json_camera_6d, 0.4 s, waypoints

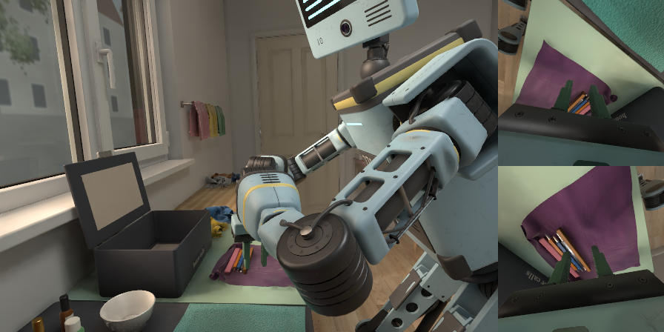R 25 215 860, -6 100 1, 90 6 -43, 39. L 15 233 729, -1 95 32, -97 6 -22, 31. Base. Camera 389, -5 -99 -14
{"right": {"position": [0.025, 0.215, 0.860], "rotation": [0.430, 0.013, 0.903, 0.901, 0.056, -0.430], "gripper": 0.039}, "left": {"position": [0.015, 0.233, 0.729], "rotation": [0.223, 0.311, -0.924, -0.975, 0.059, -0.215], "gripper": 0.031}, "base": [0.000, 0.000, 0.000]}

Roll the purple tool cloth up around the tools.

{"right": {"position": [0.003, 0.208, 0.896], "rotation": [0.595, 0.154, 0.788, 0.787, 0.084, -0.611], "gripper": 0.036}, "left": {"position": [-0.028, 0.233, 0.734], "rotation": [0.402, 0.400, -0.823, -0.910, 0.078, -0.407], "gripper": 0.033}, "base": [0.000, 0.000, 0.000]}
